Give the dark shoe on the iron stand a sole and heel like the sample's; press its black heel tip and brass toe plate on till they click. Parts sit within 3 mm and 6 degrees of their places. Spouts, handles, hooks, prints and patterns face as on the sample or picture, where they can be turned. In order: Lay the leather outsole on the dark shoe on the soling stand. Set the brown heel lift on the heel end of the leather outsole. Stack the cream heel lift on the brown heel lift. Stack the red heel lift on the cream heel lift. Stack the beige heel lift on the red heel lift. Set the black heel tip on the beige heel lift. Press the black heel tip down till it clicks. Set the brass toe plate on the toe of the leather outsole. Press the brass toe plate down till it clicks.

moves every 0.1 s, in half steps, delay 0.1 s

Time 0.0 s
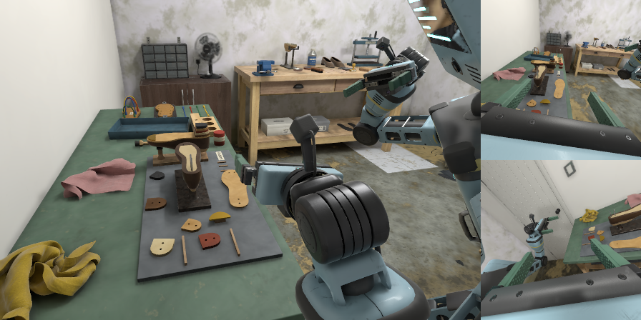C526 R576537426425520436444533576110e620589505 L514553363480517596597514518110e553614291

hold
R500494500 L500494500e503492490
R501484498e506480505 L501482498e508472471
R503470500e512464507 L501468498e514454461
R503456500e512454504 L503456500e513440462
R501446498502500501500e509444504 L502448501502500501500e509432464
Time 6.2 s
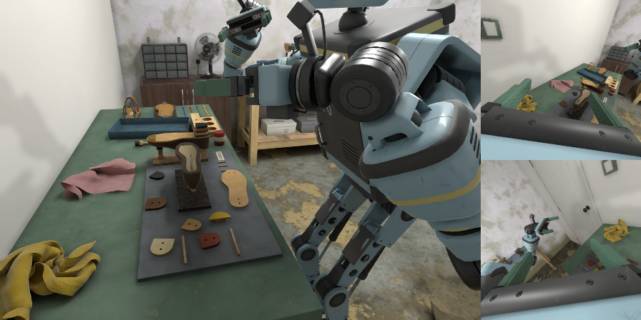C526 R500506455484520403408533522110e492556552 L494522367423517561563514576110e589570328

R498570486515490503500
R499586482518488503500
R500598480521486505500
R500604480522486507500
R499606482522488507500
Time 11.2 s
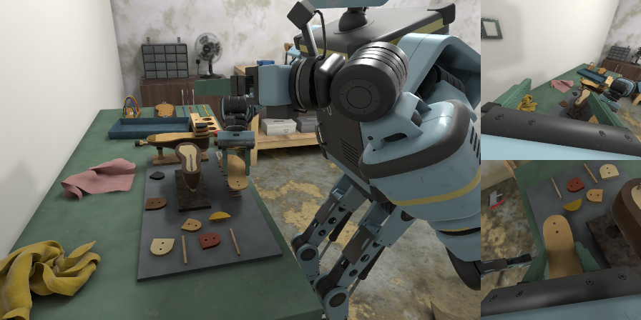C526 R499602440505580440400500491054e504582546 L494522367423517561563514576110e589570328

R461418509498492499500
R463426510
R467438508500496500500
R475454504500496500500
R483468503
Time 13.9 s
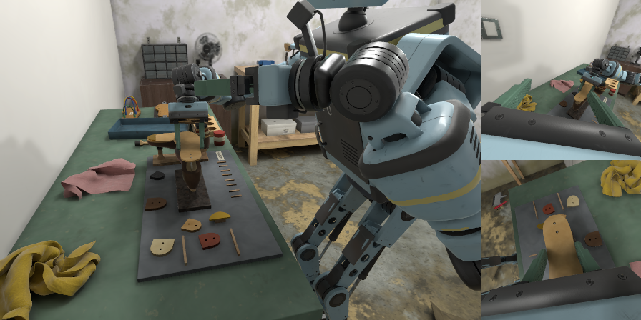C526 R466584438510580440401500484054e492567536 L494522367423517561563514576110e589570328

hold
R500510500
R500522500
R500528500
R500526500
R500524500
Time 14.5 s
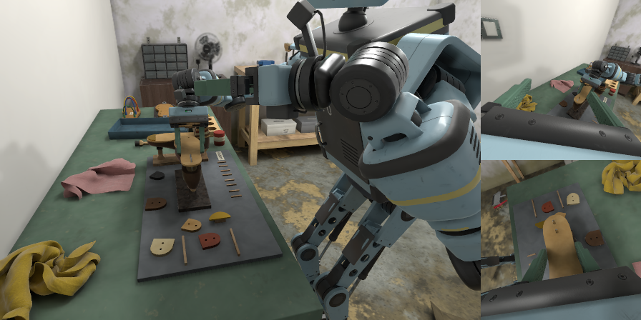C526 R466588438510580440401500484054e493569537 L494522367423517561563514576110e589570328

R500522500
R500514500
hold
hold
R500500500500498500514
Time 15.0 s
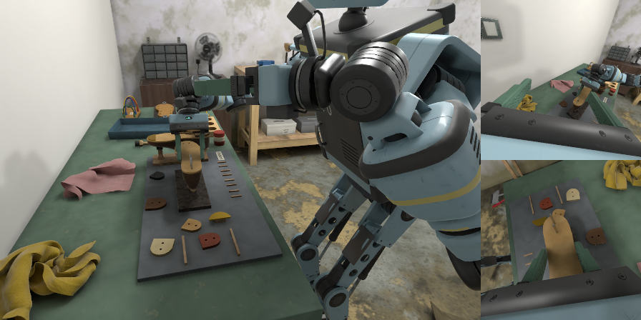C526 R466592438509580441401500484054e494571537 L494522367423517561563514576110e589570328

hold
hold
hold
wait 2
R499478504
R495456506
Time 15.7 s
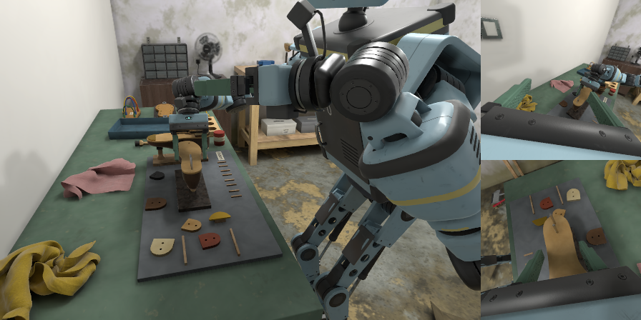C526 R466592438510580441401500483068e494571537 L494522367423517561563514576110e589570328

R482444497
R465446480504500501507
R441464459507500500500
R423490446510500500500
R421508445510500503500
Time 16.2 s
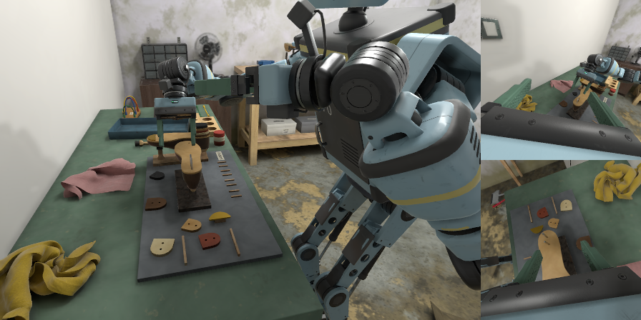C526 R456580432510582444401501483075e489561529 L494522368422517561563514576110e589570328

R425512450508500503500
R444540464506502502500
R470576480
R488600493
R496598499
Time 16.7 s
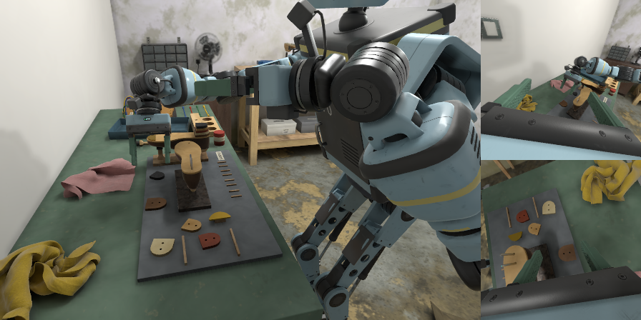C526 R442592423509586449401501483075e488554508 L494522367422517561563514576110e589570328

R497582500
R497562500502500501500
R500540500
R500522500
hold
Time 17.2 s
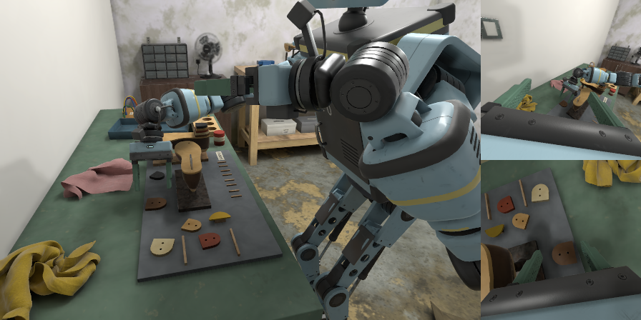C526 R442609423509586450401500483075e491561506 L494522367423517561563514576110e589570328

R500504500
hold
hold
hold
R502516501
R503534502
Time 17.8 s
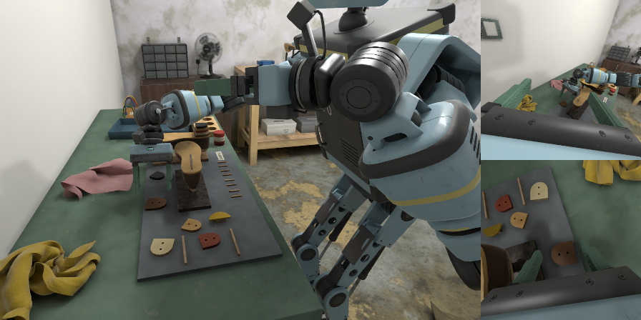C526 R442610423509586450401500483075e491562506 L494522367423517561563514576110e589570328

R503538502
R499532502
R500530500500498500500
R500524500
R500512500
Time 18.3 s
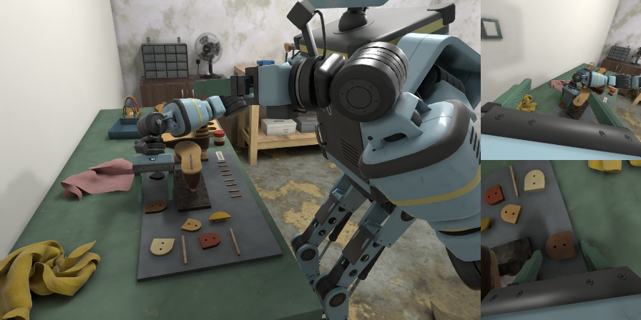C526 R442619423509586450402500482075e493565504 L494522367423517561563514576110e589570328

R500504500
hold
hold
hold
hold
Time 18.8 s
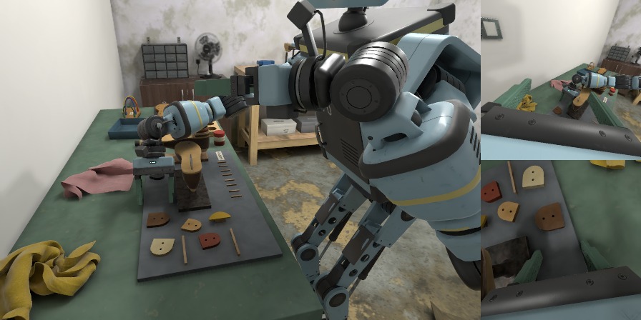C526 R442621423509586450402500482075e493565504 L494522367423517561563514576110e589570328

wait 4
R500482500
R502462497497500500500
R509456477491500499500
R516464455484498495500
R520476438479498495500
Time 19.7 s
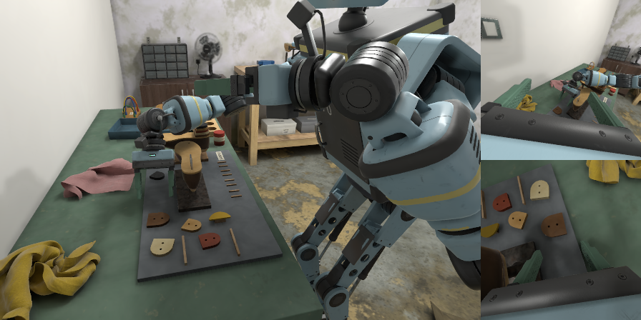C526 R444613420510583446402500482075e492564505 L494522368423517561563514576110e589570328

R524488433480498497500
R522496447484498498500
R514498463488498499500
R508500479494500498500
R504500488497500498500
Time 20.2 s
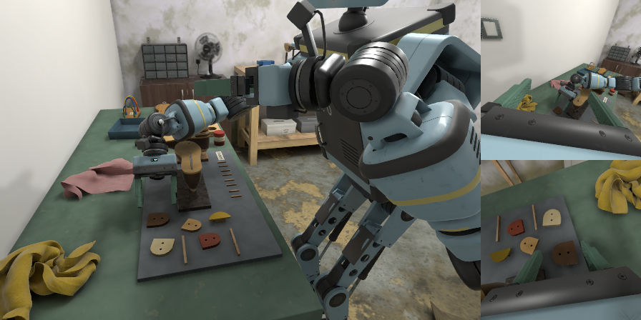C526 R449611406513574434402500480075e495565498 L494522367423517561563514576110e589570328

hold
hold
hold
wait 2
R498516499
R498532499499500502500
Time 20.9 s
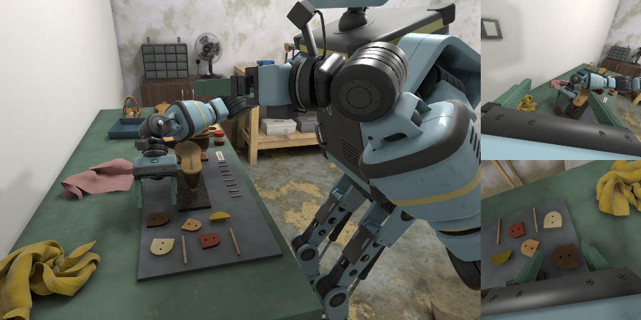C526 R449611405514573434402500480075e495565497 L494522367423517561563514576110e589570328

R498534499
R499528502
R500524500
R500522500
R498512499
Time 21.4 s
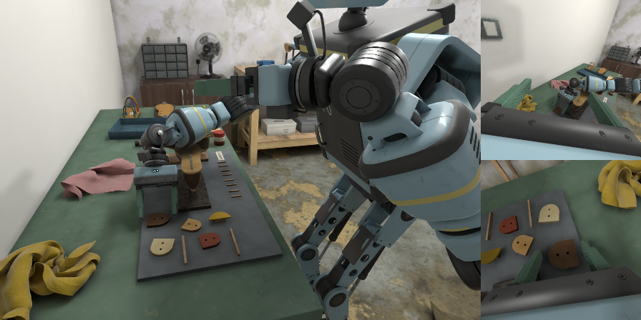C526 R449619405513573433402500480075e497566494 L494522368423517561563514576110e589570328

hold
hold
hold
R502500501500502500472
hold
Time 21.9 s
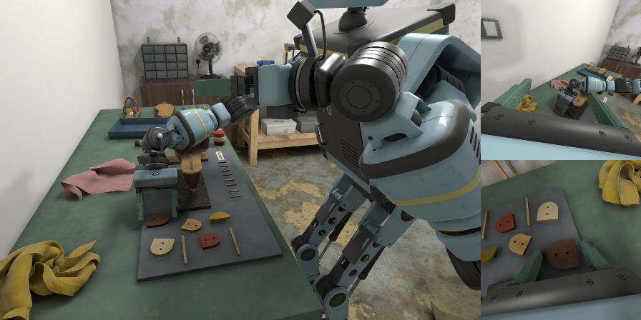C526 R449620405513573433402500480074e498566493 L494522367423517561563514576110e589570328

hold
hold
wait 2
R500478500
R500454500
R500432500500504500500
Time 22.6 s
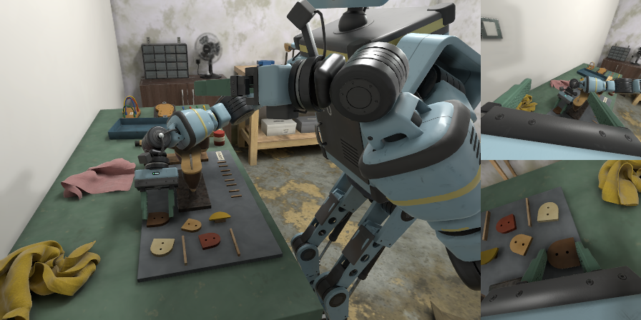C526 R449619405513573433402500481056e497567495 L494522367423517561563514576110e589570328

R500416500500508500500
R500404500500508500500e483480523
R500398500501510498500e484476518
R503398502501514498500
R509408504500520500500
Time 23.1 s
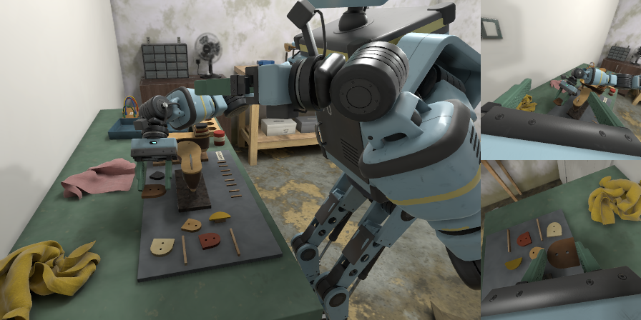C526 R448595405508573432401500488056e492562502 L494522367423517561563514576110e589570328

R517426507500528500500
R523452512500534500500
R525472513500536500500
R528482513500536497500
R529490514500536497500
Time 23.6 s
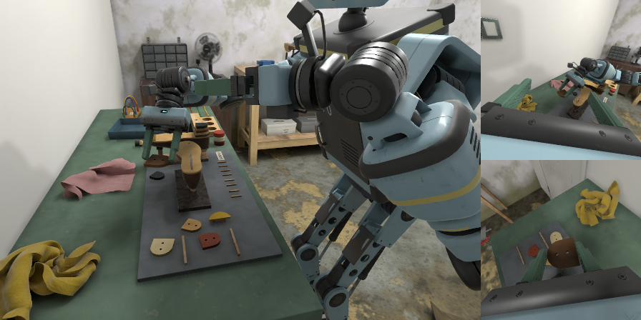C526 R453577407489573433401499516056e489560512 L494522368423517561563514576110e589570328

R529494514500536500500
R528500516500536500500
R528500516501536498500
R528502516501536498500
R530502517500538500500
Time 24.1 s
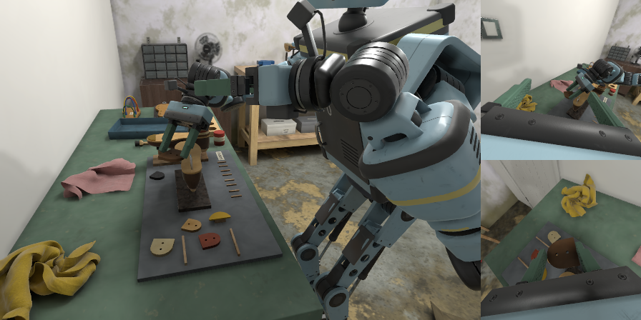C526 R461575411467573440412500548056e490563516 L494522367423517561563514576110e589570328

R530502517500538500500
R530500517500536500500
R530500517500536500500
R531502518501536498500
R531502518501536498500e499486474
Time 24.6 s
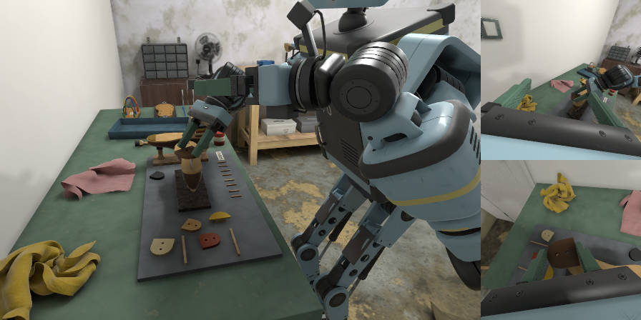C526 R469575416448573455434500575056e492566512 L494522367423517561563514576110e589570328

R531500518500538500500e494472478
R529498518502536501500e493470475
R530500517501532498500e494472474
R525502513501526498500e495474479
R519500511500520500500e495472484
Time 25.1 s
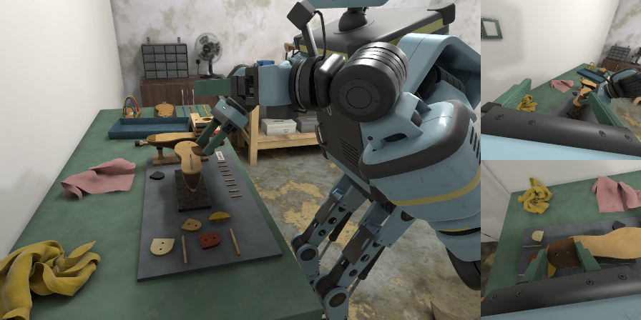C526 R478575421437573475463500593056e491561506 L494522367423517561563514576110e589570328

R511500508500514500500e495476489
R506500505500508500500e498484493
R502498501500504500500e498490496
hold
hold
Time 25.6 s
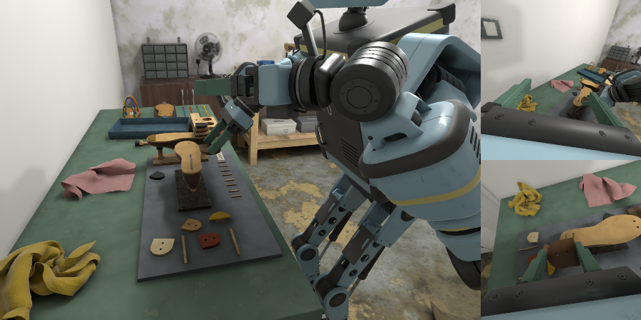C526 R481575423434573482474500597056e490555503 L494522367423517561563514576110e589570328

R501500498
hold
hold
hold
R480502503e492484514
R460506508e486468527
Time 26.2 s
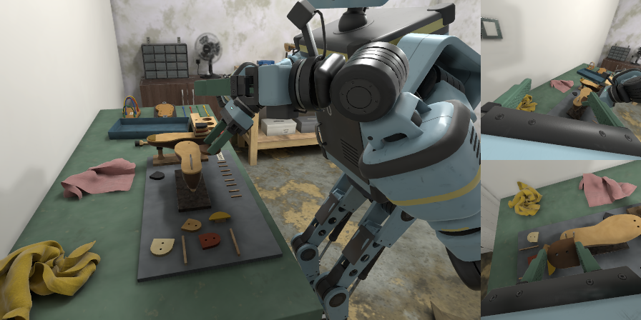C526 R480576423434573482474500597056e490555503 L494522367423517561563514576110e589570328

R447506511e482458531
R446510510e483456530
R458512507e489466522
R478514503e495482514
R492514501e498496506
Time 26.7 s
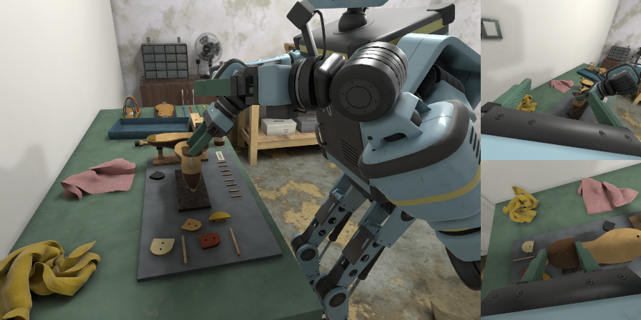C526 R468579425434573483474500597056e486546510 L494522367423517561563514576110e589570328

R497512500
R500510500
R500510500
hold
hold
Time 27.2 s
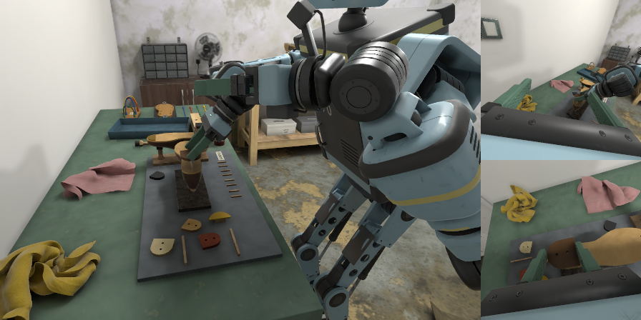C526 R467581425434573483474500597056e486546511 L494522368423517561563514576110e589570328

hold
hold
R501510498
R501520498
R501526498
R501524498
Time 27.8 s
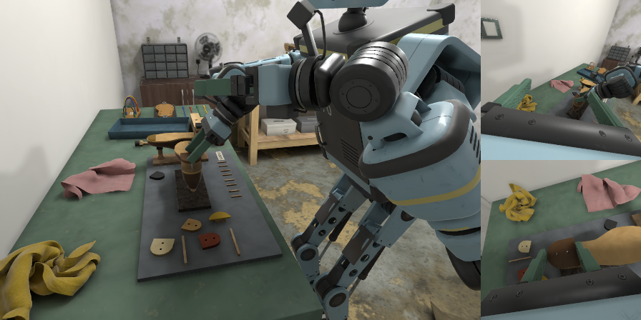C526 R467584425434573483474499597056e486547511 L494522368423517561563514576110e589570328

R500524500
R500520500
R500512500
hold
hold
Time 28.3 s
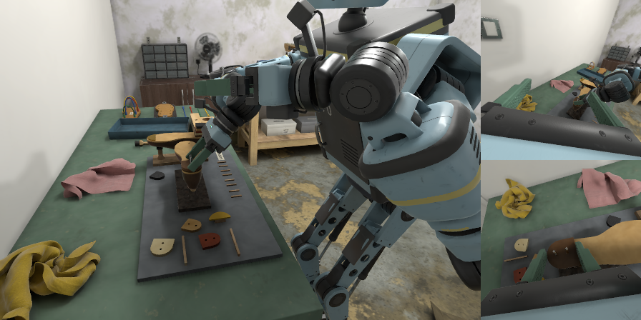C526 R467589425434573482474500597056e487550511 L494522367423517561563514576110e589570328

hold
R500500500500500500515
hold
hold
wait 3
R504482501 L490518503498496496461
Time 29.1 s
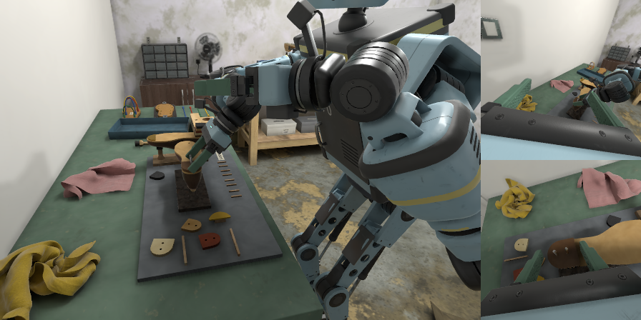C526 R467589425434573482474500597071e487550511 L494522367423517561563514576110e589570328

R509460501500498500500 L478538506496490492500
R506438505500490500500 L469558509494484488500
R501428513499482502500 L462574512493480485500
R492438534499474502500 L457584515493478482500
R485456558499468502500e493472601 L454588516494476481500e483512510
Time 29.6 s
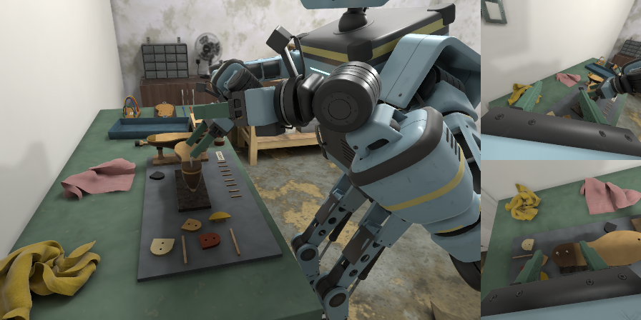C526 R468577427435573477467500594071e485544515 L487534369418526551555512582071e590570328

R480468572498464503500 L452590515494476481500e471522516
R478474578498464503500 L454590516495478479500e463528523
R478480581499464502500 L455590514495476479500
R480478582499464502500 L455590514495476479500
R481484583499466502500 L455592514497476480500
